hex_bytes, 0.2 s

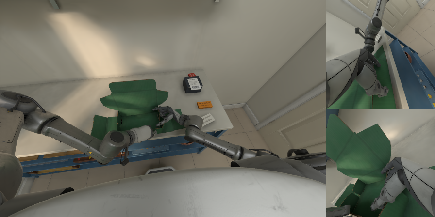R -42 603 349, -96 21 -19, -18 5 98, 67, tips 9 -8 133, 17 103 136, 7 47 81, -11 44 72. L -92 613 233, -6 92 38, -93 8 -37, 46, tips 12 -8 133, 16 -93 134, 6 -47 80, -11 -44 71. Base. Head -8 56. Camera 1478, 0 83 56, 100 0 0

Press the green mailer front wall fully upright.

80080080080080080054380080080080080080080080080080080080085A8887CB80B8067FD8EF8008008008018107F4800800800800800800800800800800800
